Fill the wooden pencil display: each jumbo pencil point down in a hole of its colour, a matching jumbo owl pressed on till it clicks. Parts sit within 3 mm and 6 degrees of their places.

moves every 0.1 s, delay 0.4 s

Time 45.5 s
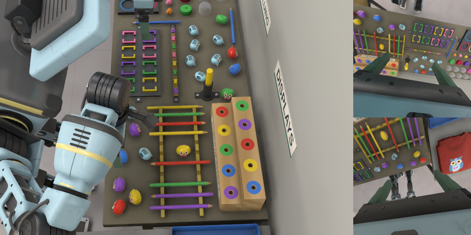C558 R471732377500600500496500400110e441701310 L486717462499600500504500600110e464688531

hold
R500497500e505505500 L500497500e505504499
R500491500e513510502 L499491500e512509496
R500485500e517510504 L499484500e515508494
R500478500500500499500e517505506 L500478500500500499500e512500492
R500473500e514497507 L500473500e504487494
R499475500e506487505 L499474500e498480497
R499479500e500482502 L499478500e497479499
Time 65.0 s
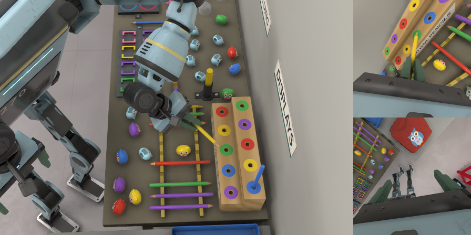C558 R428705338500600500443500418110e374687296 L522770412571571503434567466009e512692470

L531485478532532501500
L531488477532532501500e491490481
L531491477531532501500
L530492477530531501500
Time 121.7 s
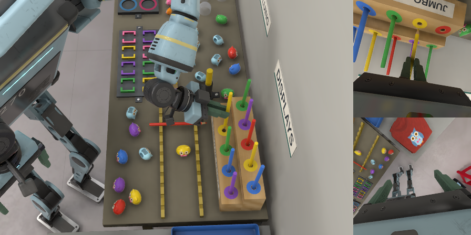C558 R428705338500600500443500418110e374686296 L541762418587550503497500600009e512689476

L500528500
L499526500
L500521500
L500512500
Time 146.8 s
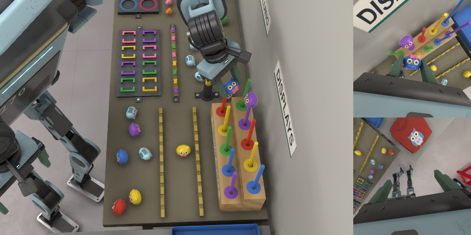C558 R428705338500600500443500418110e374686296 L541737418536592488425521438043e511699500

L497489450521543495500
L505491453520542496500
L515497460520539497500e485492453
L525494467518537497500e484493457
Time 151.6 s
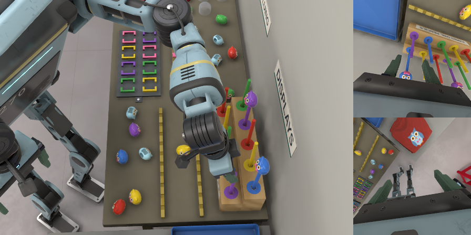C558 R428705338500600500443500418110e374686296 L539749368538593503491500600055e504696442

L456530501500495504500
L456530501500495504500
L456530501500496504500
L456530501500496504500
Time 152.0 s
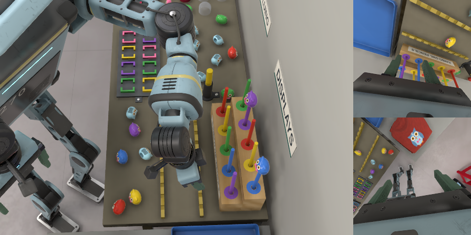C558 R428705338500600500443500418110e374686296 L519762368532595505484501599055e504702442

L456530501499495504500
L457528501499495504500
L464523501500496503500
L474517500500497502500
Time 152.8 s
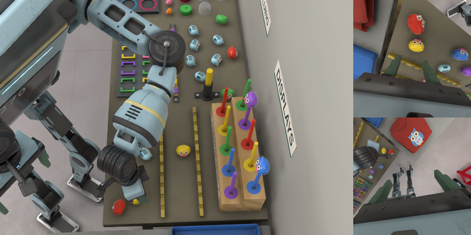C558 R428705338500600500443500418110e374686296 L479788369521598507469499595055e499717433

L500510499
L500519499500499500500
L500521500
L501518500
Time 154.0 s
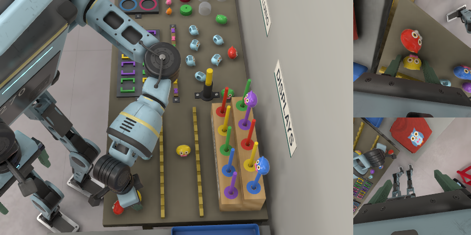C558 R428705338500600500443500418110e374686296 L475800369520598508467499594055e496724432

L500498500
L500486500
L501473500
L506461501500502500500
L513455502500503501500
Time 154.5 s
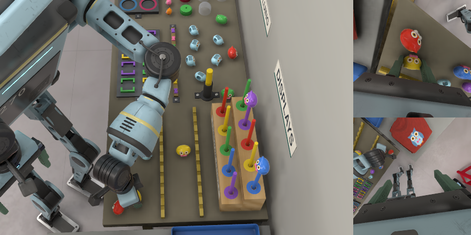C558 R428705338500600500443500418110e374686296 L475800369520598508467499594043e496724432

L525458504500504501500
L534464507501504500500
L539467508501504500500
L541468507500504500500
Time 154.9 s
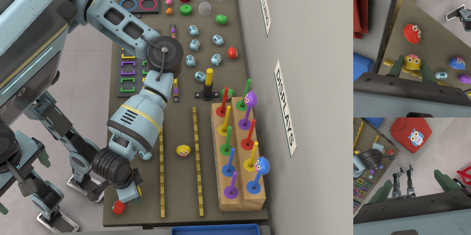C558 R428705338500600500443500418110e374686296 L476792369520598507468499595043e498718433

L542469507500504500500
L541469507500504500500
L541469508500504500500
L541469508500504499500e505482516
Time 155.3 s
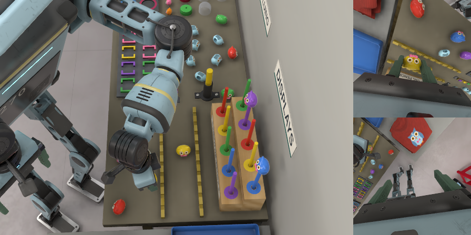C558 R428705338500600500443500418110e374686296 L488774372519598506473499596043e504708441

L541469507500504499500e503483513
L541469507500504500500e502486509
L541469508500504500500e501487507
L541470508500504499500e499485505
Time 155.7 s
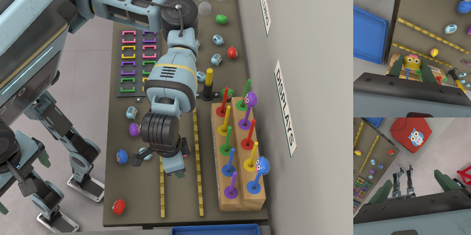C558 R428705338500600500443500418110e374686296 L509759375519598505480499598043e507701449

L541468507500504499500e497484501
L541471507500504500500e496488497
L544476508500505500500e496494494
L545480508500504499500e494493489
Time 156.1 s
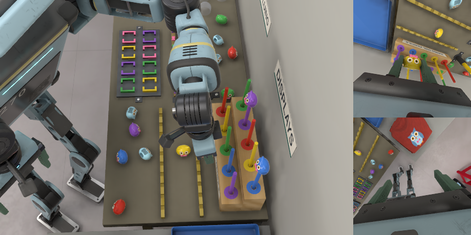C558 R428705338500600500443500418110e374687296 L527745379519598504486499599043e509694453

L539490507501503499500e493498484
L530493505500503499500
L516499503
hold
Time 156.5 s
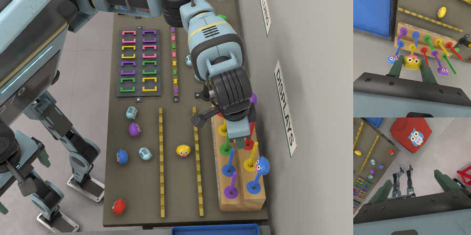C558 R428705338500600500443500418110e374686296 L543733382519598502492499600043e507689452

hold
hold
L496512499
L493525499500500500490
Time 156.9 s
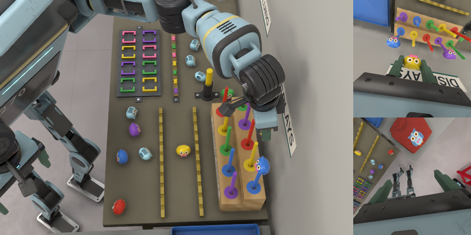C558 R428705338500600500443500418110e374686296 L559729385520598501497499600043e505688447

L494533501
L497533500
L499526500
L500515500
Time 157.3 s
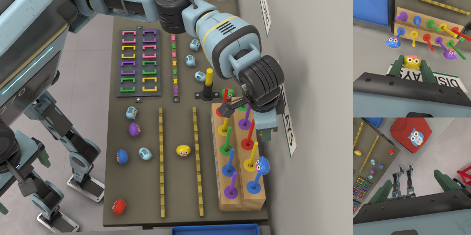C558 R428705338500600500443500418110e374686296 L558731385520598501497499600043e505689447

L500506500
hold
hold
L502506500
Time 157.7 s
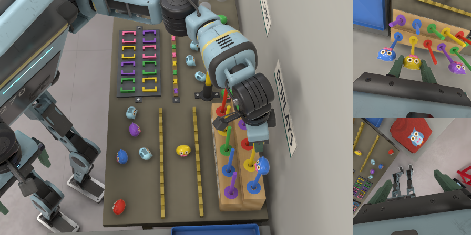C558 R428705338500600500443500418110e374686296 L556745385520598501497499600043e508696451

L504512500
L503515500
L501516500
L500517501
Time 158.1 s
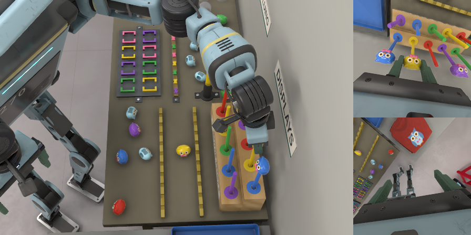C558 R428705338500600500443500418110e374686296 L556746385520598501497499600043e508697451

hold
hold
hold
L501507500
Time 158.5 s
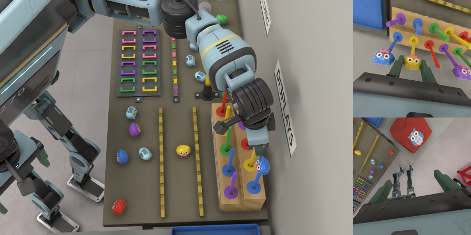C558 R428705338500600500443500418110e374686296 L557748385521598501497500600043e508698451

L501499500
L501498500500500502500
L499499500500500502512
hold
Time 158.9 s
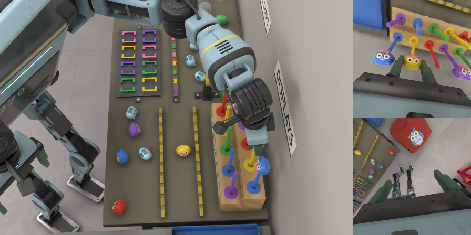C558 R428705338500600500443500418110e374686296 L557748385522598501497500600043e508698451

L499500500500500501500
hold
L498500500
L486498500
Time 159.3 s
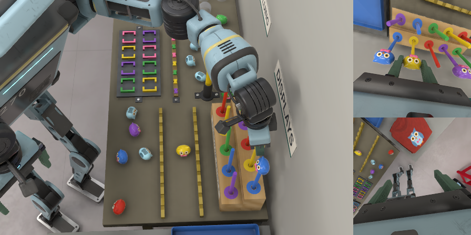C558 R429705338500600500443500418110e374686296 L558748385519598501497499600052e508698450

L475494498500500498500
L478485488500500495500
L489476477500500493500
L506474472501500492500
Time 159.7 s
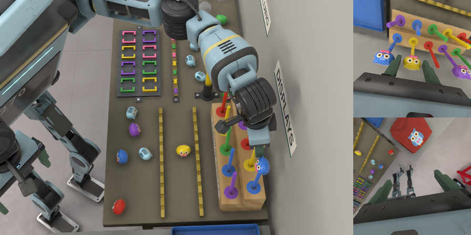C558 R428705338500600500443500418110e374686296 L557748385518598501497499600055e508698450

L519477473501500492500
L522485477500500493500
L519500483500500494500
L513509489500500495500
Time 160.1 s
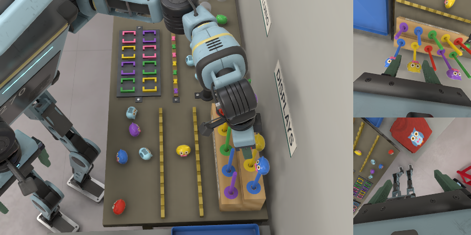C558 R428705339500600500443500418110e374686296 L549741379525597501497500600055e507694450

L506508495
hold
L501500500
hold
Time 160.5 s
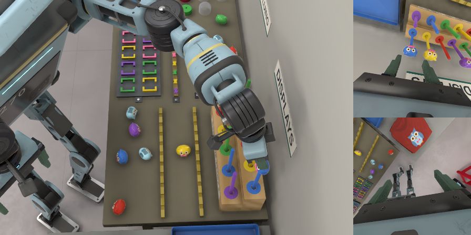C558 R428705338500600500443500418110e374686296 L557735369534594502497499600055e498692434

hold
L501511501500499500500
L502521502500498500500
L502524501
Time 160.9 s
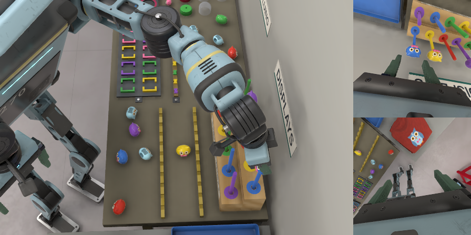C558 R428705338500600500443500418110e374686296 L559737368537593502497499600055e497693431

L501521500
L500513500
L500505500
hold
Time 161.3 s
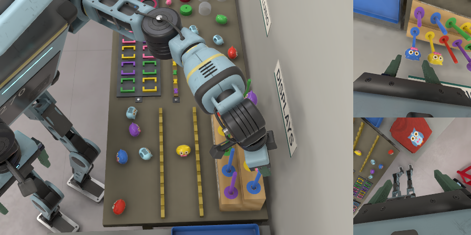C558 R428705338500600500443500418110e374686296 L559742368537593503495499600055e498696432

L500500500500499500479
hold
L500500500500500500500
hold
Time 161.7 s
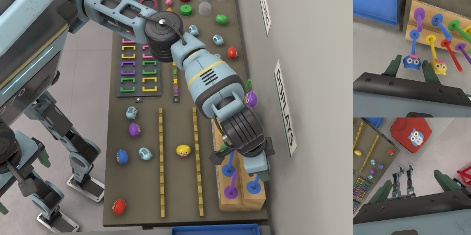C558 R428705338500600500443500418110e374686296 L559748368537593503495499600055e498699432

hold
hold
L499499499500501500500
L497498498500503500500
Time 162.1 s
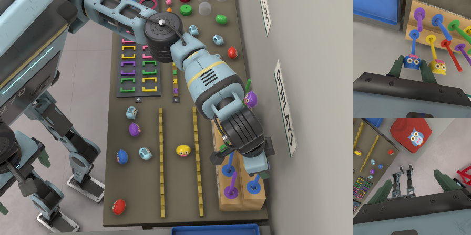C558 R428705338500600500443500418110e374686296 L559748369537593503494499600043e498699432

L497499498500502501500
L498501499499501503512
hold
hold
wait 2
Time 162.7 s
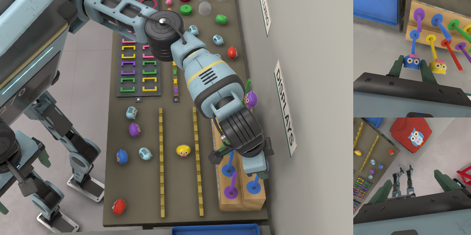C558 R428705338500600500443500418110e374686296 L559747368537593502497499600043e498698433

hold
L498500500
L487498500
L474497500
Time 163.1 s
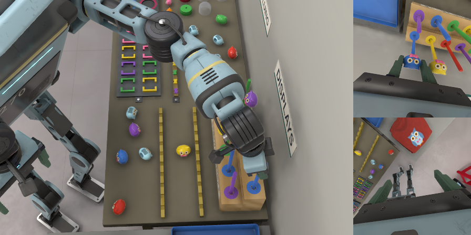C558 R428705338500600500443500418110e374686296 L558748368535594502497499600043e498699432

L461500499501502502500
L453505498502504505500
L451513497502506506500
L453522497502506506500
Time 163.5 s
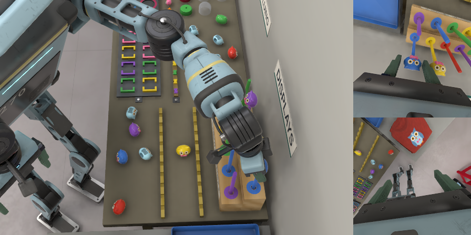C558 R428705338500600500443500418110e374686296 L557748368535594501497499600055e500698435

L454527497502506506500
L454527497502505506500
L454526497501505507500
L455527497501506507500
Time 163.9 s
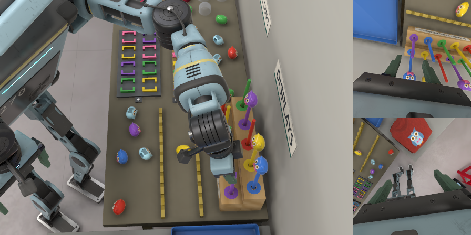C558 R428705338500600500443500418110e374686296 L537749367530595501503498600055e504697441

L455527497501506506500
L454527497501506506500
L454526496501506506500
L455526496501506505500
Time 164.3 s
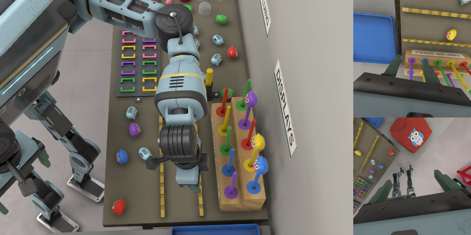C558 R428705338500600500443500418110e374686296 L516761365522598501512496599055e504702441

L455526497501506505500
L455526497500506506500
L455526496500506506500e490515488
L456525497500505506500
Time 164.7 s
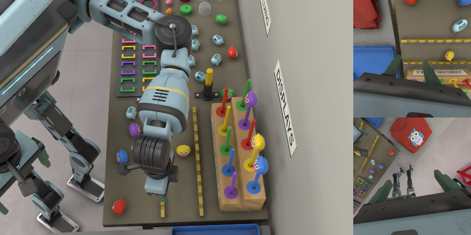C558 R428705338500600500443500418110e374686296 L498772364514599501520496598055e503709438

L463520497500505505500
L474515498500503503500
L487508499500501502500
hold
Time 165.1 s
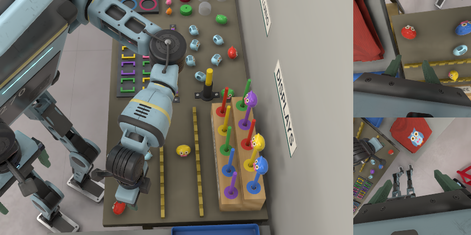C558 R428705338500600500443500418110e374686296 L476785362505600501530497595055e499717433

L500500500
hold
L500502500
L500509500
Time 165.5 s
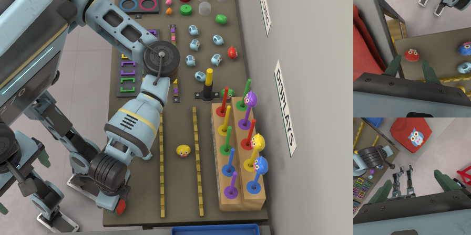C558 R428705338500600500443500418110e374686296 L464791362500600501535499594055e495721430

L500518500
L500521500
L501518500
L500511500
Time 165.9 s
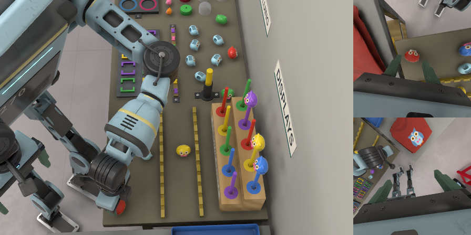C558 R428705338500600500443500418110e374686296 L464792361500600501535499594055e495722430

L500504500
L500501500
L500501500500500500485
hold
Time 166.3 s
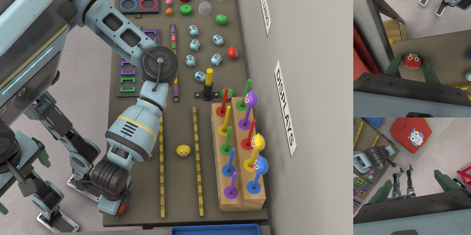C558 R428705338500600500443500418110e374686296 L464800362499600501535499594055e494726430

hold
hold
L500497500
L500486500
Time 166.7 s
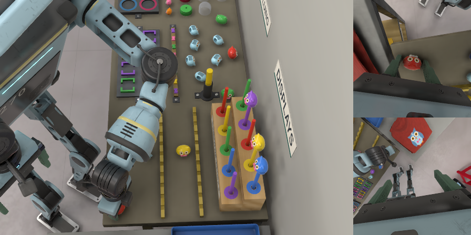C558 R428705338500600500443500418110e374686296 L464801362500600501535499594048e493727430

L502472501
L507461503500498500500
L515455507500496500500
L526459511500495500500
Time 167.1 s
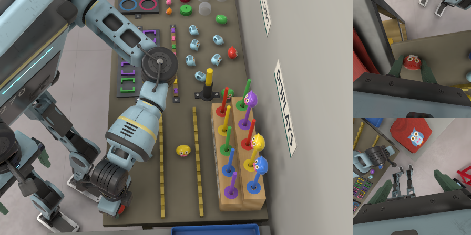C558 R428705338500600500443500418110e374686296 L464800362499600501535499594043e493726430

L536466515500495500500
L541471517501495500500
L542473518501495500500
L541473518500495500500
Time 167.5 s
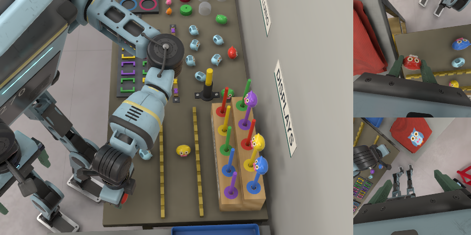C558 R428705338500600500443500418110e374686296 L469782364500600500531500595043e498718432

L542472518500496500500
L542473517500496500500
L542473517500495500500
L542472517500495500500
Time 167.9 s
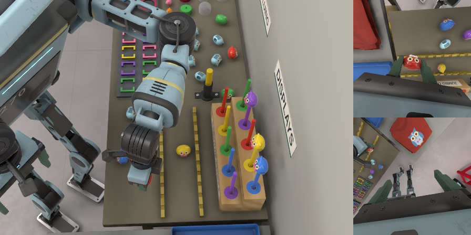C558 R428705338500600500443500418110e374686296 L487769371500600501524499597043e505710444

L542473518500495500500
L542473518500495499500
L542473517501496499500
L541472517501496500500
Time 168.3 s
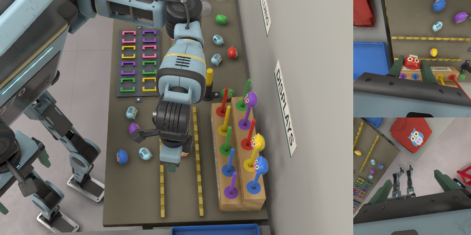C558 R428705338500600500443500418110e374686296 L505757379499600500517500599043e510704454

L541473518500495500500
L542473518500495499500
L543474518500495499500
L544478518500495500500
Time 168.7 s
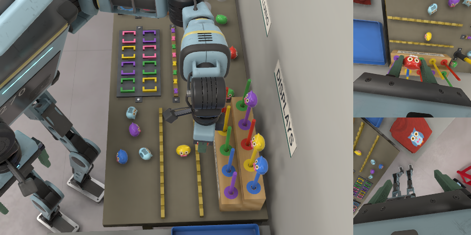C558 R428705338500600500443500418110e374686296 L522746386500600501511499599043e511699461

L544483518500496500500
L538490515500497499500
L529496512501497499500
L515499506
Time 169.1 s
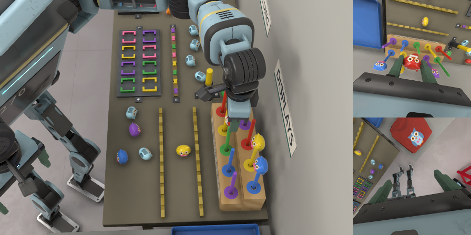C558 R428705338500600500443500418110e374686296 L543733395499600500502500600043e511693464

L504500502
L500500500
hold
L499502499
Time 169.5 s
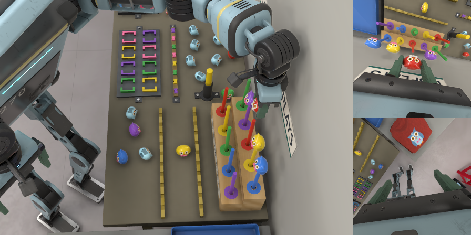C558 R428705338500600500443500418110e374686296 L557730401499600501497499600043e510691459

L497513500
L496524501500500500490
L497532501
L498533500e503512509
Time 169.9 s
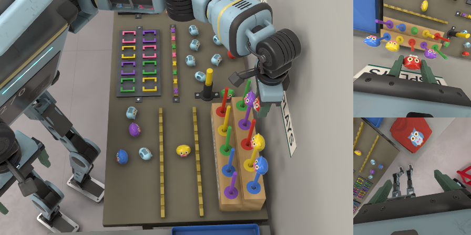C558 R428705338500600500443500418110e374686296 L558730402500600501497499600043e509690459

L500526500e502510505
L500515500499500500500e502507504
L500507500
L500501500
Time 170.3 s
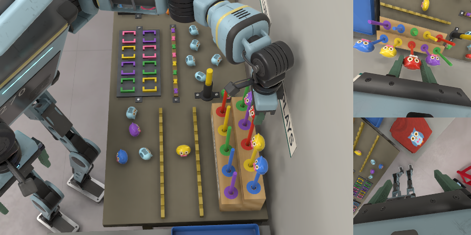C558 R428705338500600500443500418110e374686296 L556739402500600501497499600043e511695462

hold
hold
L501506500
L501512499
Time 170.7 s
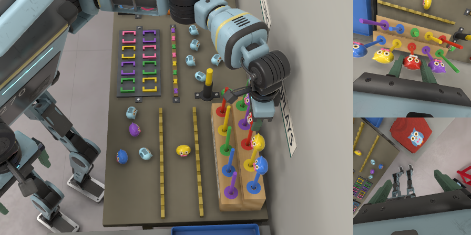C558 R428705338500600500443500418110e374687296 L556747402500600500497500600043e512698464

L501515499
L501516500
L501517500
hold
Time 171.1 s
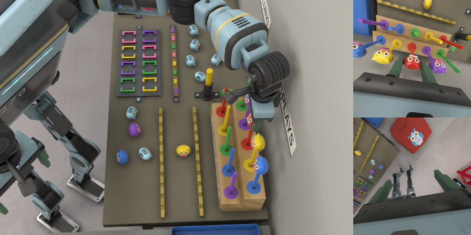C558 R428705338500600500443500418110e374686296 L556748402499600500497499600043e512699464

hold
hold
L501507501
L501499501
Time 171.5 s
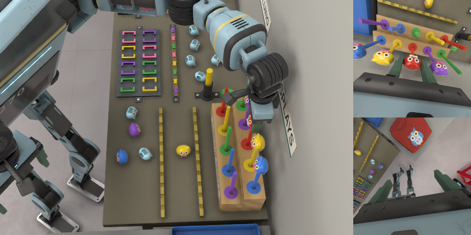C558 R428705338500600500443500418110e374686296 L556749401501600500497500600043e512699464

L500498500500500502500
L499499500500500502512
L498499500
hold
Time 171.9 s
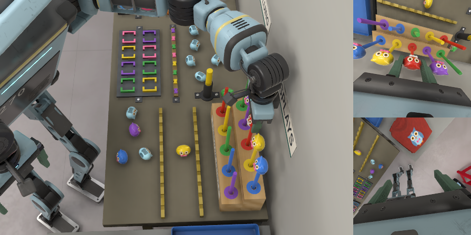C558 R428705338500600500443500418110e374687296 L556749402500600501497499600043e512699463

hold
L499499500
L488493500
L477485497500500499500
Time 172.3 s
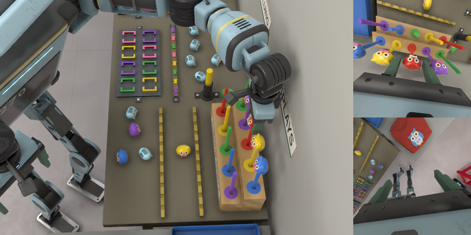C558 R428705338500600500443500418110e374686296 L556748401498600501497499600055e512699463

L478478485500500493500
L486476470500500488500
L502479458500500486500
L515485453501500486500
